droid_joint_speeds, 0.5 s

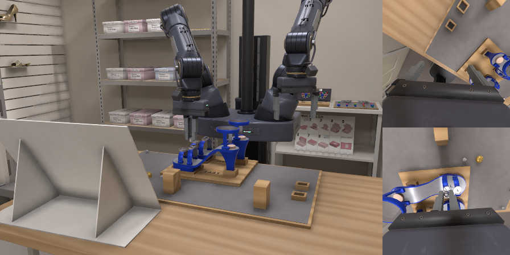R joints -19 48 2 85 -25 56 37, 511 -45 925, 1 -1 -100, 0 -100 1, 13. L joints -14 15 -20 110 -18 55 35, 401 270 994, 0 0 -100, 50 -87 0, 110. Torso joints 530. Base. Camera 1524 409 1199, -89 -40 -22, -40 91 -2

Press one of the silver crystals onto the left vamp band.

[0.01, 0.05, -0.01, 0.01, -0.01, -0.06, 0.01, 0.94, 0.00, 0.00, 0.00, 0.00, 0.00, 0.00, 0.00, 0.00, 0.000, 0.000, 0.000, 0.000]
